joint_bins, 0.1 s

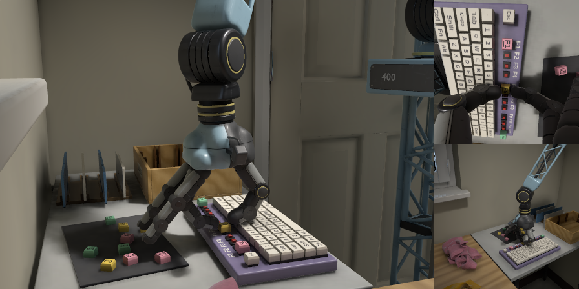R joints 18 49 21 110 -31 29 41, 657 -7 36, -5 2 -100, 96 -28 -6, 15, tips 0 -21 157, 30 126 155, 0 17 161, -30 126 155. Torso joints 535. Base. Camera 1053 587 306, -53 -82 -18, -84 54 0

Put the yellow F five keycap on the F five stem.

128 128 128 128 128 128 128 34 128 128 128 128 128 128 128 128 128 128 128 128 128 128 128 128
